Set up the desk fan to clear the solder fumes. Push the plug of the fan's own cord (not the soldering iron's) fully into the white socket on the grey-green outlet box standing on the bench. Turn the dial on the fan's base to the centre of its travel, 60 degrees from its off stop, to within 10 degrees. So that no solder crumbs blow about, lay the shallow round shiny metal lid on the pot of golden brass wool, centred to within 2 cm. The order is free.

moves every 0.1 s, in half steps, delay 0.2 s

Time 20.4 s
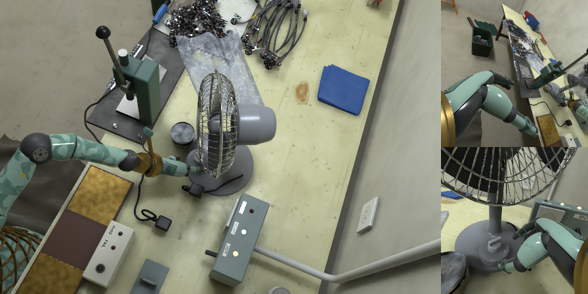C565 R505778361529583548592490462033t513508604i513571605m505537561e423719340 L366720399578536448465457417081t513510603i518411604m503411605e278720379

R483496481472448511500e533470446
R483496481473448508500e523486463
R487498479473448506500e517504482
R491498481472446501500e516514491
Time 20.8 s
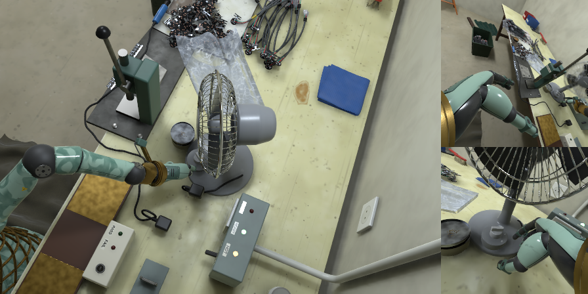C565 R501778356505593536600494504033t513508604i513571605m505537562e429713330 L366720399578536448465457417081t513510603i518411604m503411605e278720379

R499498484471448494500
R508500485474448489500
R514500485477448483500
R518500487477448480500
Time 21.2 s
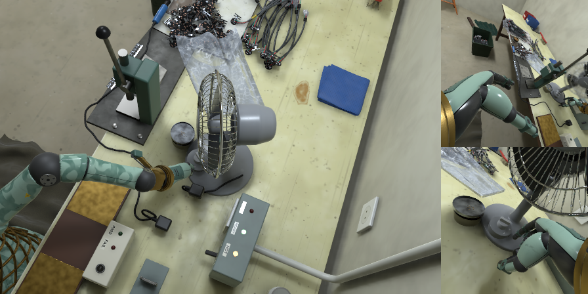C565 R501778352497599515590496544033t513508604i513571605m505537562e433715327 L365720399578536448465457417081t513510603i518411604m503411605e278720379

R516498488478450479500
R516500488478450479500
R516500488478448479500
R516500488478450479500
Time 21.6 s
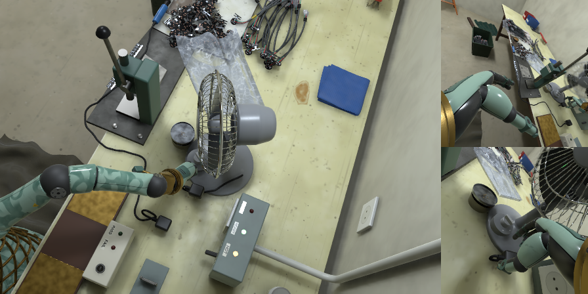C565 R506778349510600499564494576033t513508604i513571605m505537562e438719322 L366720399578536448465457417081t513510603i518411604m503411605e278720379

R513500488482460483500
R508500490486470488500
R502500496493484493500
hold
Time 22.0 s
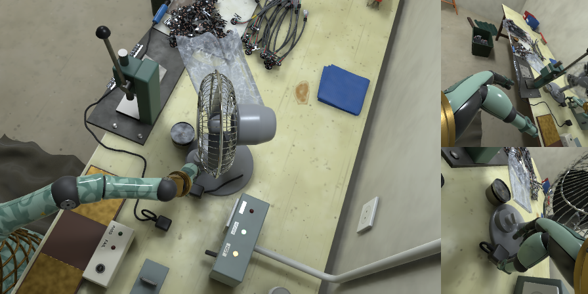C565 R511778347524597490537500593033t513508604i513571605m505537562e442725318 L366720399578536448465457417081t513510603i518411604m503411605e278720379

hold
hold
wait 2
R493498498
R490498498
